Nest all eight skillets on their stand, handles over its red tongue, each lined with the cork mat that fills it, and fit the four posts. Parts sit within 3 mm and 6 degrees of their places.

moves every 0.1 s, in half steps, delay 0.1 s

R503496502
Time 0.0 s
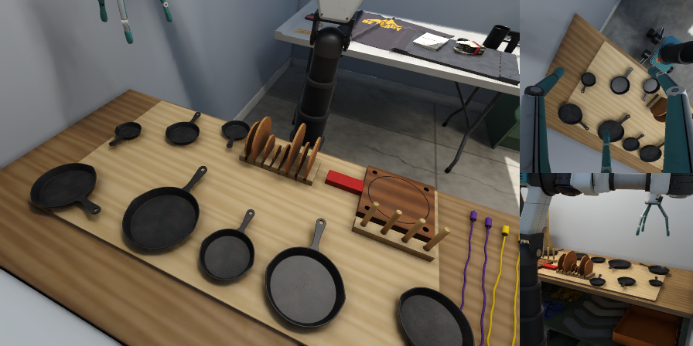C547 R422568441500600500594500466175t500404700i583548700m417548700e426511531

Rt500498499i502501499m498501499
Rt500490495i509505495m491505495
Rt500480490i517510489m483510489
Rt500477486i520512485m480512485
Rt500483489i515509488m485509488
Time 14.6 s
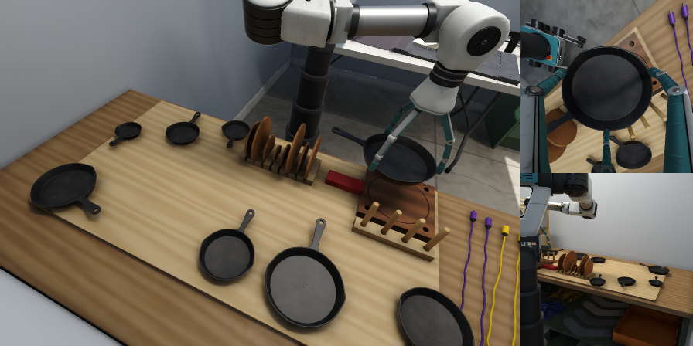C547 R597618375500600500503500400173t500408700i583547699m421546701e509546403

R509552505498484499500t501529505e510522508
R503526504t501529506m534479506
Rt501529506
Rt501529506
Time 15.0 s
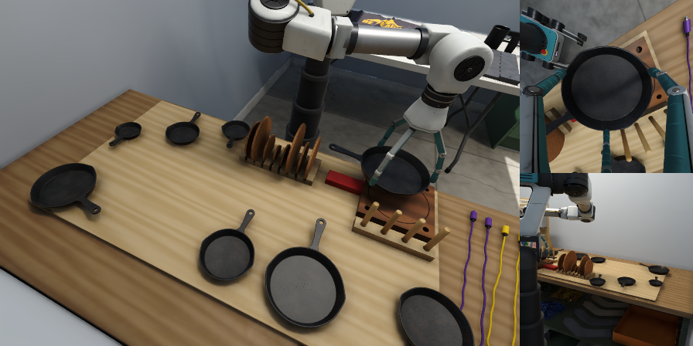C547 R598625375501600500510500400173t500408700i583547699m421546701e510549404

Rt502529506
Rt502529506
Rt502529506
Rt502529506
Rt502529506
Rt502529506
Rt502529506
Rt502529506
R503494499t502529506
R510500485501500503500t502529506
R519508469t502529506
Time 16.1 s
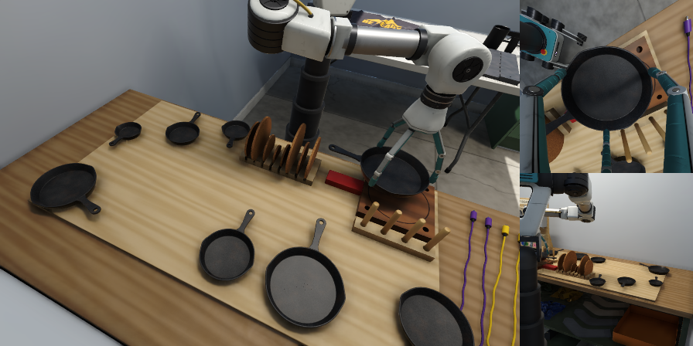C547 R598626375501600500510500400173t500408700i583547699m421546701e510549404

R528516454501500503500t502529506m533479506
R532522447t502529506
R527530451t502529506
R521536462499500502500t502529506
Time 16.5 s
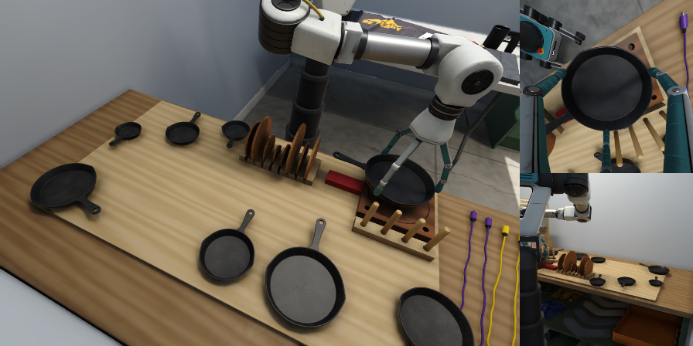C547 R602630367500600501510501400173t500408700i583547699m421546701e519549405

R512534479t502529506
R507526492t502529506
R503512499t502529506
R501502503t502529506
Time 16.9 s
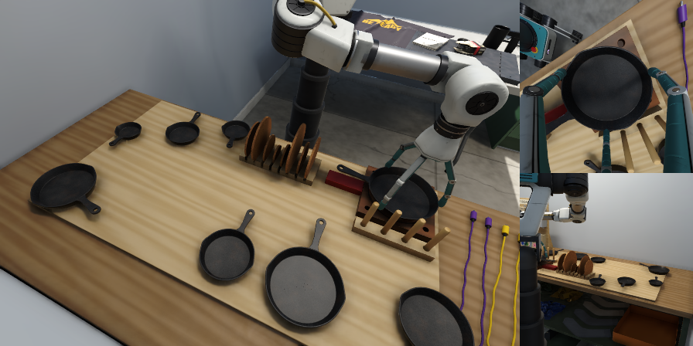C547 R603636363499600501510501400173t500408700i583547699m421546701e523551406

Rt502530506
Rt502530506
Rt502530506
R501498503t502527506i464476508m529481506
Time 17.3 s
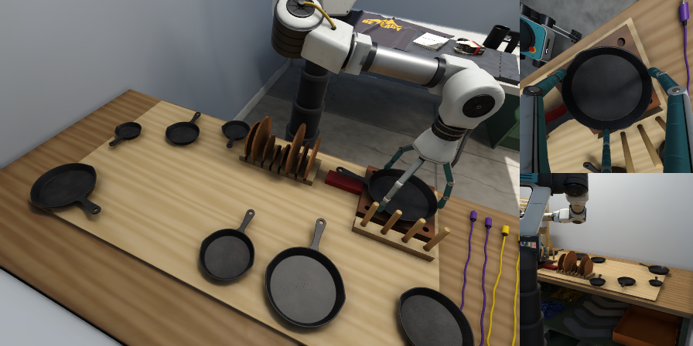C547 R603637363500600500510500400174t500408700i583548699m420546701e522551406

Rt501512503i484490505m513492504
Rt500499500i501500500m500501500
R503494504i501500500m499501500
R503492504t500499500i501500500m499500500
R503486504t500499500i501501499m499500499
R501478503t500496499i503502498m497501498
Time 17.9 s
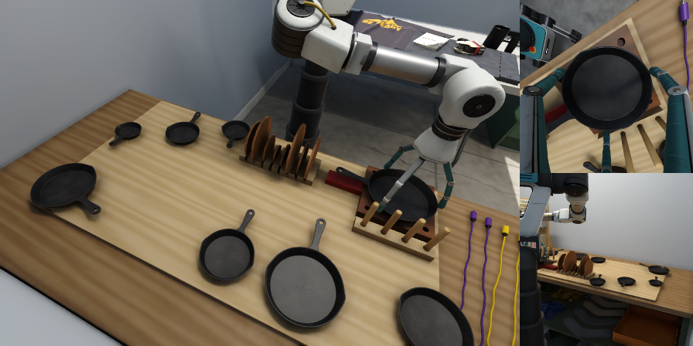C547 R604636363499600500510500400175t500405699i585549699m418548700e523551406

R501464503t500490495i507504495m491505494
R501450503i505503497m492505496e492474489
R501440503
R502436501
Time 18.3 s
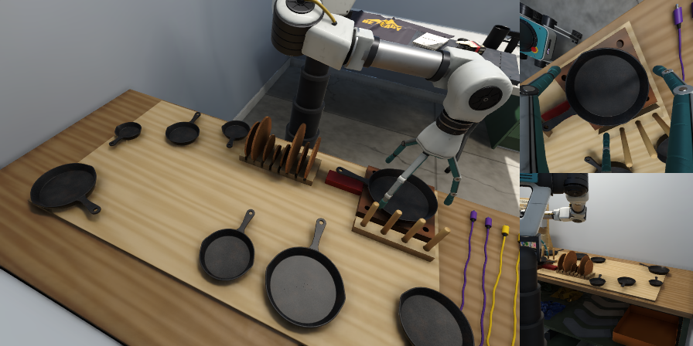C547 R604630363499600500510500400175t500396695i591552695m410552695e522548404

R502446501
R501460503
R501476503
hold
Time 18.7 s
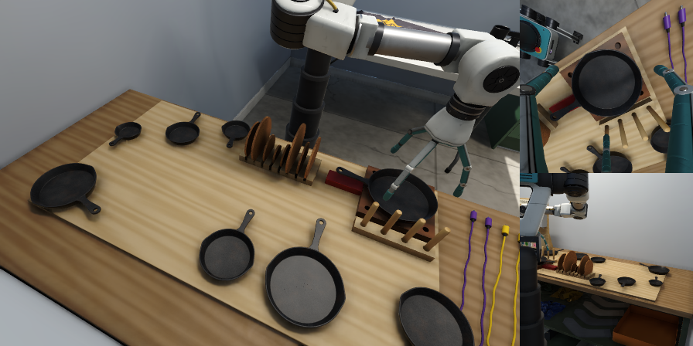C547 R604622363499600500510500400175t500395694i591552695m409553695e521545403

hold
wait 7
R501500503
hold
hold
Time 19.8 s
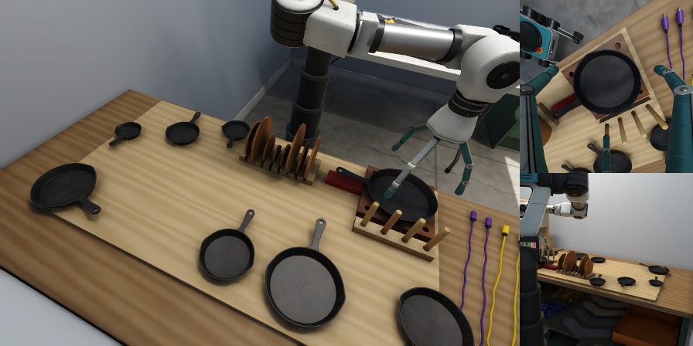C547 R604622363499600500510500400175t500395694i591552695m409553695e521545403

hold
R483492511t500501500i498499501m502498501
R462486520t500506504i493496505m507496505
R430478535t500511505i488493504m511493504
R404472545t500511504i488493503m511494503e388496504
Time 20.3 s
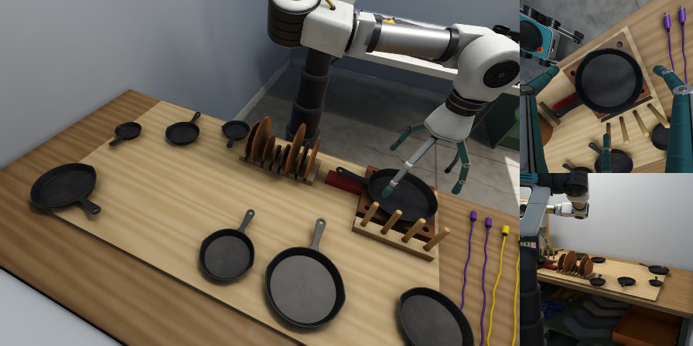C547 R600621365499600500510500400175t500399697i587550698m414550698e515545403

R385468555t500510502i490495501m510494501e369492510
R376464559t500511500i491495500m510494500e362488517
R372464562t500511500i490494500m510495500e362486526
R372462562t500511500i490494500m509495500e364484534
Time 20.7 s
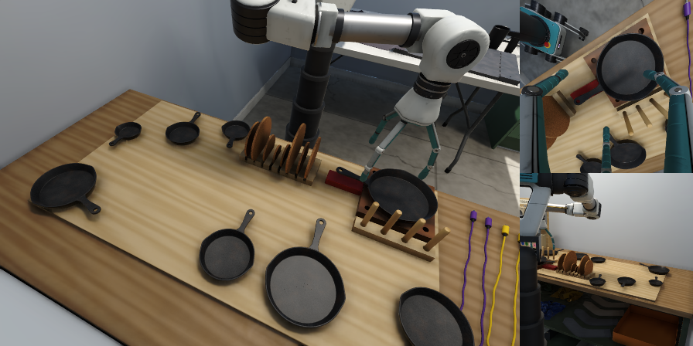C547 R582616373500600500510500400153t500415700i571541700m429541700e493544405

R372462562t500512500i490494500m509495500e368480541
R374464563502500501500t500511500i490494500m509494500e368476548
R374464563t500511500i490494500m509494500
R375464561t500511500i490494500m510494500
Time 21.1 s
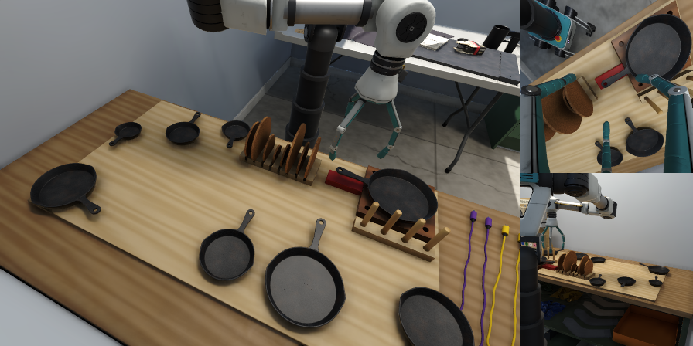C547 R561610383500600500510500400123t500430700i558533700m441534700e471540413

R376464559t500511500i490494500m510495500
R381466558t500511500i490494500m510495500
R399470549t500511500i490494500m510494500
R423476540t500512500i490494500m510494500
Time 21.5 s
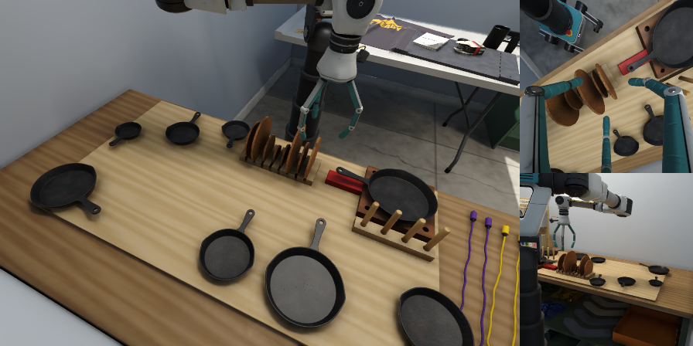C547 R541605392500600500510500400094t500445700i545526700m454527700e453535424

R454486525t500512500i490494500m510494500
Rt500512500i489494500m510494500
R495496504500500500500t500512500i489494500m511494500
R501496503t500512500i489494500m511494500
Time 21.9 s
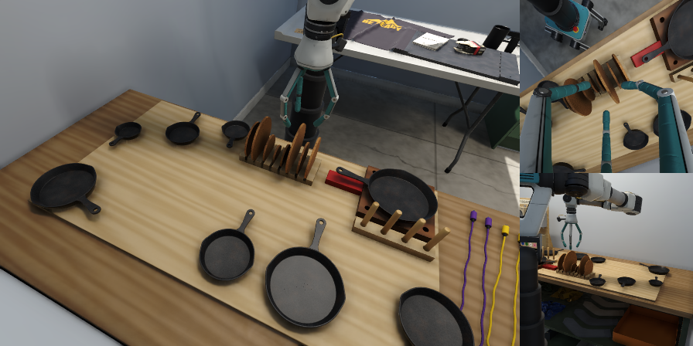C547 R533603396500600500510500400063t500462700i532518700m467519700e448533428

Rt500513500i490494500m511494500
Rt500504499i495497499m505497499
Rt500513496i484491495m516491495
Rt500501500i499500500m501499500
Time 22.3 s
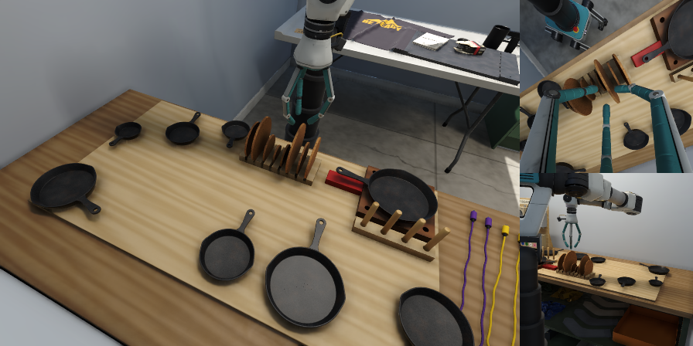C547 R533603396500600500510500400031t500476698i518510698m481511698e447533429

Rt500508499i491495498m509494498
Rt500497502i506503502m495503502
hold
Rm495503502
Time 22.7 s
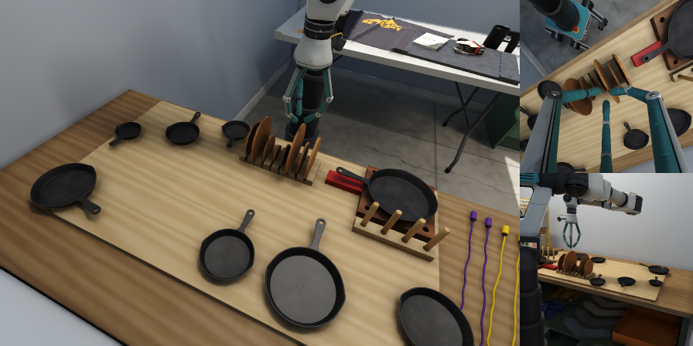C547 R533603396500600500510500400025t500479699i515509698m484509698e447533428

R503504504t500500501i501501501
R503516502t500507498i491495498m509495498
R503530502t500502500i499500501m502499500
R502540501t500504499i497498499m504498499
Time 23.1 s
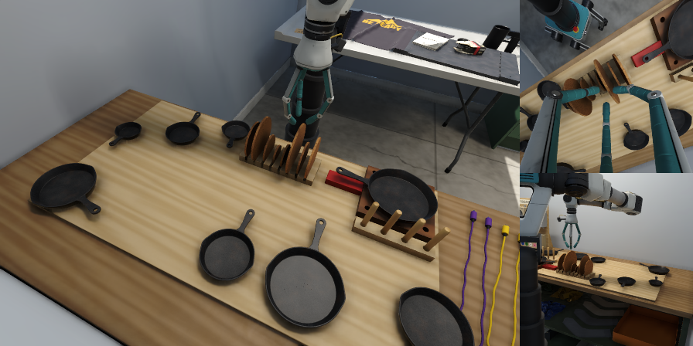C547 R533604396500600500510500400021t500482699i514508698m485509698e448534429

R502542501t500512497i488493496m513493496
R501538503500500500500t500502500i497498500m502499500
R503528504t500496502i504503502m495502502
Ri509505503m491506503
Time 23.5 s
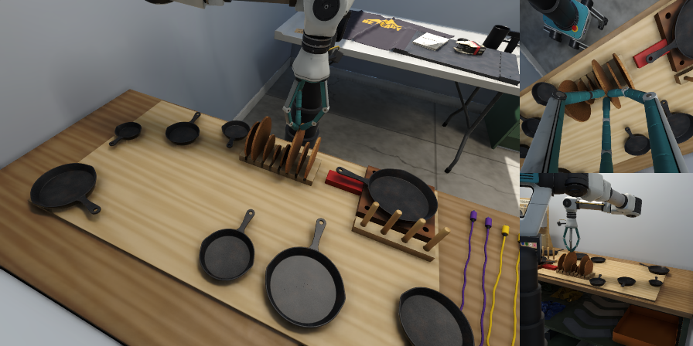C547 R533611395500600500510500400011t500487698i510506698m490505697e448537429

hold
Ri501501501m499501501
hold
Ri499500500m501499500
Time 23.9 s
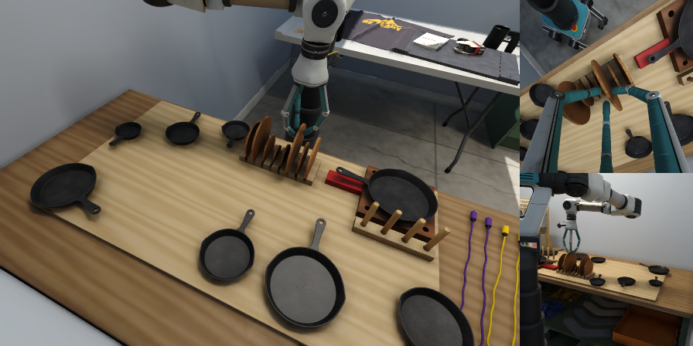C547 R533613396500600500510500400024t500482700i516510700m484509700e448537429

hold
hold
Rt500504500i497498500m503498500
R503498502t500506500i496497500m505497500
Rt500506500i496497500
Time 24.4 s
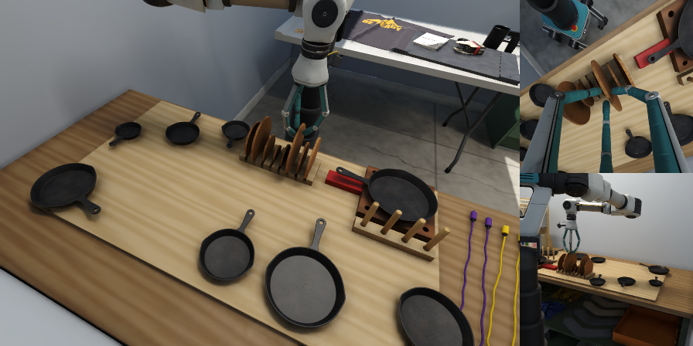C547 R533612396500600500510500400019t500485700i514508700m486508700e448537429

Rt500506500i496497500m505497500
Rt500506500i495498500m505497500
Rt500506500i495497500m505497500
Rt500500499i500500499m505497499
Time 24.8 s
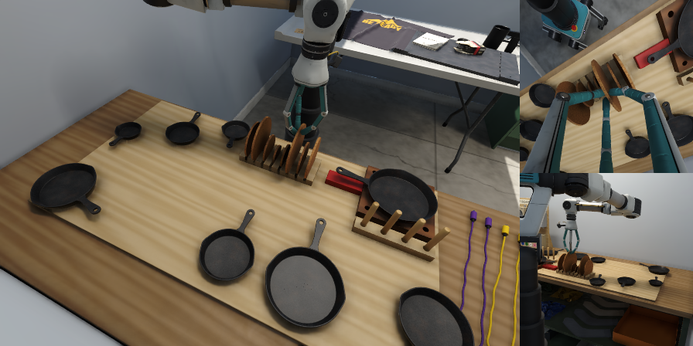C547 R533613395500600500510500400007t500492700i510506700m492504700e448537429

Rt500503499i497498499m502500499
R502494501t500509497i489493496m508497497
R502488501t500515495i481489492m515493493
R502474501t500517493i476485489m521489490
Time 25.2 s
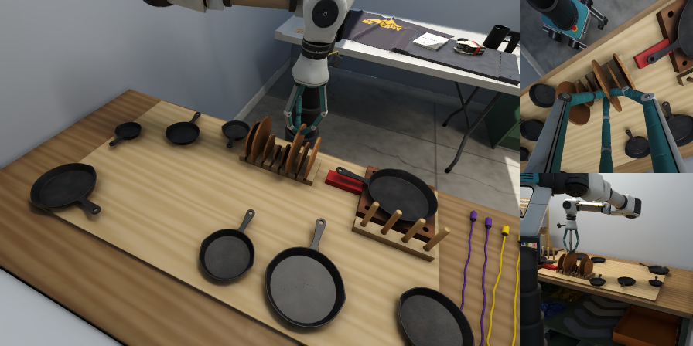C547 R533612395500600500510500400002t500495699i509507700m495503699e448537429

R503454504m520489490
R503426504t500515494i477485489e493464496
R502400501e492452493
R507378499
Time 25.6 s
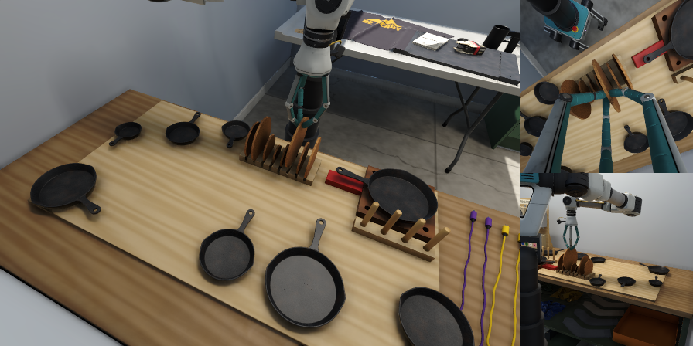C547 R533602395500600500509500400001t500495699i509507700m495502699e448533428

R514368496t500516493i478485489
R531370490498500495500
R553382479495500488500
R579420468490500481500
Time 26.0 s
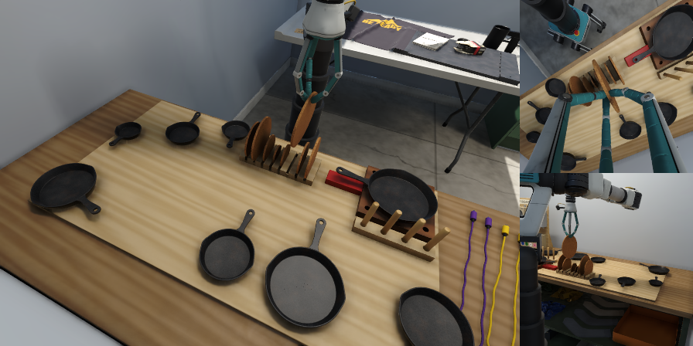C547 R537582393503600499509498400001t500496699i509507700m495502699e450525424

R600462460487500474500
R611506456485500469500
R612538455484500466500
R608558454483500465500e517554498
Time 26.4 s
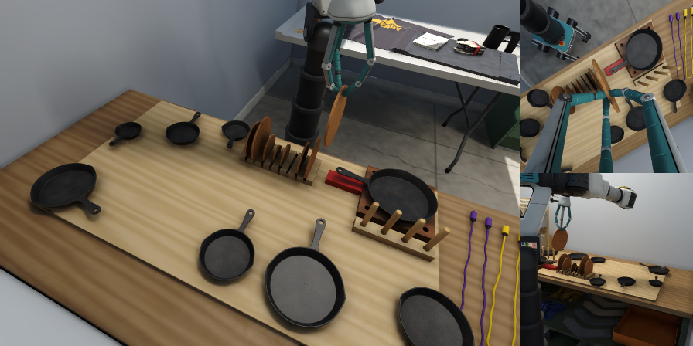C547 R554580385518598492508490401001t500496699i509507700m495502699e457528419

R605570455483500465500e514560503
R604574457483500465500
R603578459484500463500
R604578457484500463500
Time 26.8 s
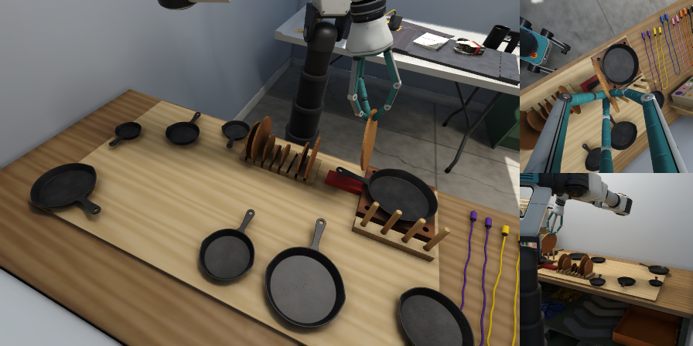C547 R572591377536592483506480402001t500496699i509507700m495502699e461538418

R603580459484500463500
R603578459483500465500
R597576460483500465500
R583564466486500472500
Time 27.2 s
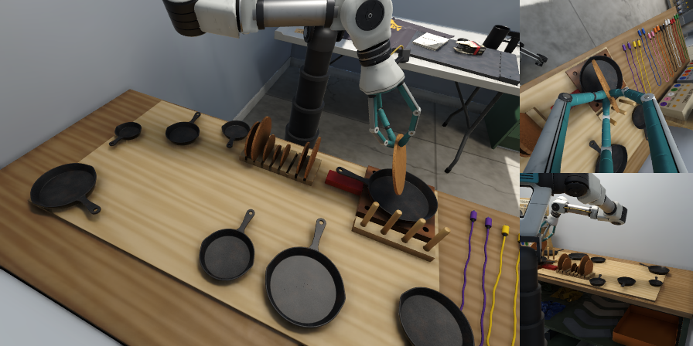C547 R590603369553582476501472404001t500496699i509507700m495502699e467552420

R562548475489500478500
R537528486493500484500
R519514495
hold
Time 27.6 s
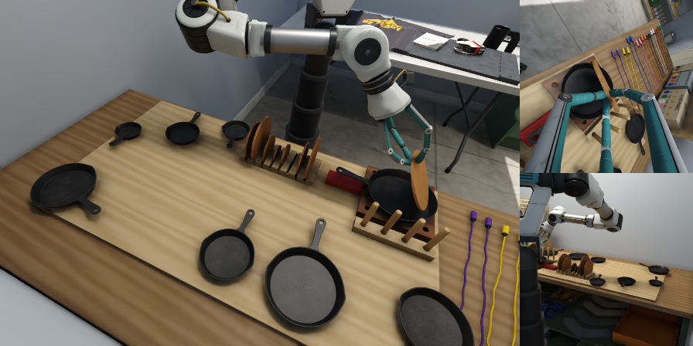C547 R598609366561575473498467405001t500496699i509507700m495502699e471559422

hold
hold
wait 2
R505500503496498503500
R508504502494494503500
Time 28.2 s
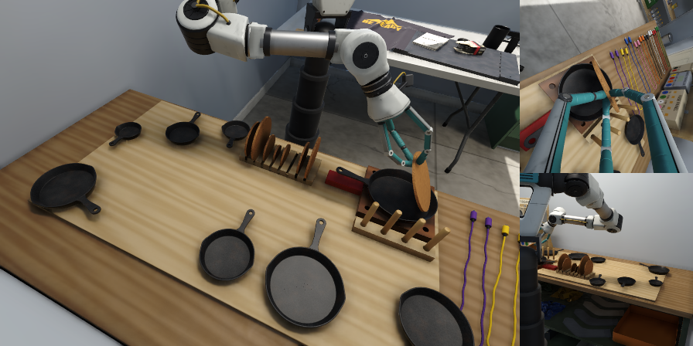C547 R599609365561574473498467406001t500496699i509507700m495502699e471559422

R512512500493492505500
R512518500493492505500
R511520501494494503500
R508518502e500500500
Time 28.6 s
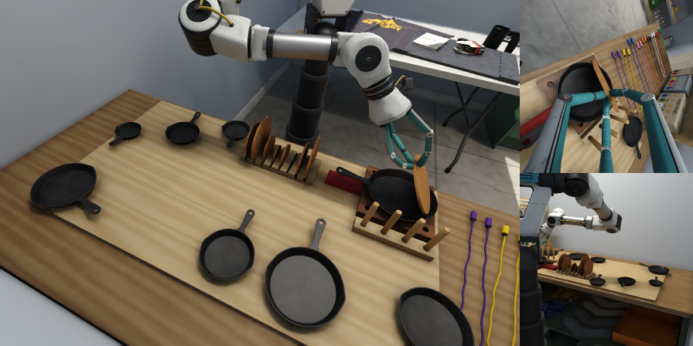C547 R600612365560575472503463407001t500496699i509507700m495502699e473560421

R503512502e497498501
hold
hold
hold
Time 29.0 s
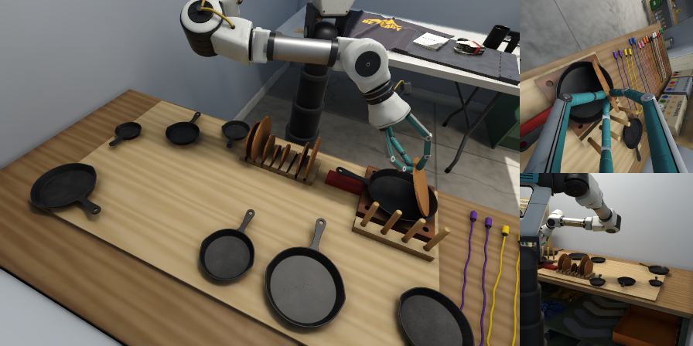C547 R600614365561575472503462407001t500496699i509507700m495502699e473560421

hold
R500500504501502498500t500512495i483489492m515492493
R498502503504504497500t500504499i494496498m505497498
R494506506506506497500t500499500i501500500m499500500
R489510508508510498500t500499500i501500500m499501500
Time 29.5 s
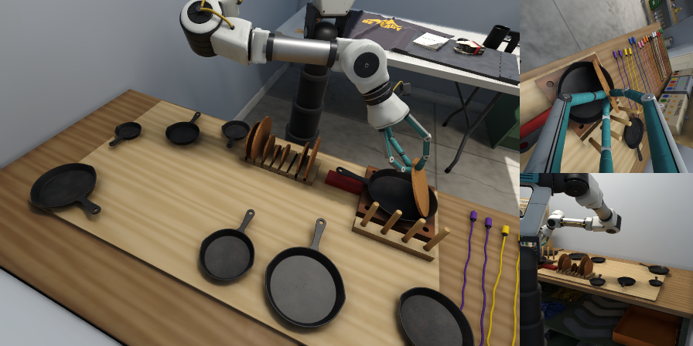C547 R600615365561574472501464407004t500494699i510508700m494502699e472561422

R482520513t500499500i501500500m499501500
R475528516t500498500i501501500m498501500
R472536517501502498500t500493500i504502499m495503500
R472540517t500490500i506502499m493504500
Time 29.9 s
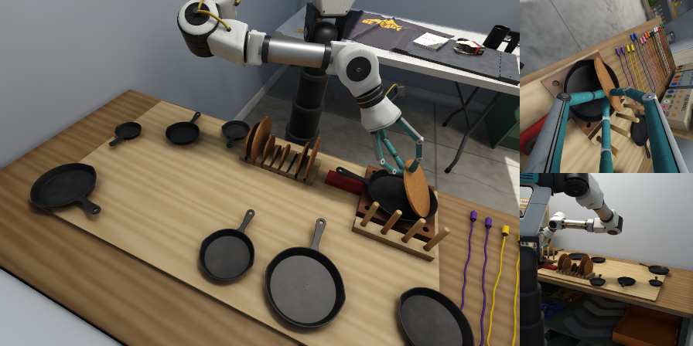C547 R596619367561575472498466406010t500491699i512509700m491504699e469562425

R475544516t500493500i503501499m495504500
R477544512i500499500
R482546513
R483548511
